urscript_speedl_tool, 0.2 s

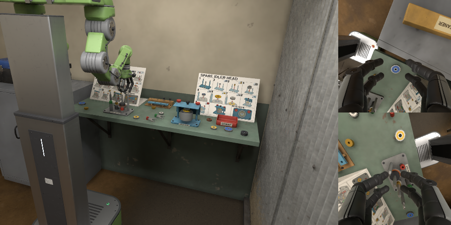R -275 466 1518, -3 100 2, -59 0 -81, 25, tips 18 -21 147, 18 21 147, -18 20 147, -18 -21 146. L -716 456 1628, 1 100 0, -15 0 99, 50, tips 18 33 146, 18 -33 146, -18 -32 146, -18 33 146. Base. Camera 626, 2 37 93, 100 -4 0

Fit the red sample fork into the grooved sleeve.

speedl(in_tool([0.228, -0.003, 0.014, 0.00, -0.19, -0.34]), a=5) # right
rq_move(204) # right
set_thumb([0.000, -0.006, 0.001]) # right
set_index([0.000, 0.017, 0.006]) # right
set_middle([0.000, 0.021, 0.006]) # right
set_ring([0.000, -0.016, 0.006]) # right
speedl(in_tool([-0.002, -0.003, -0.001, 0.00, 0.00, 0.00]), a=5) # left
rq_move(154) # left
set_thumb([0.000, 0.000, 0.000]) # left
set_index([0.000, 0.000, 0.000]) # left
set_middle([0.000, 0.000, 0.000]) # left
set_ring([0.000, 0.000, 0.000]) # left
set_base([0.000, 0.000, 0.00])
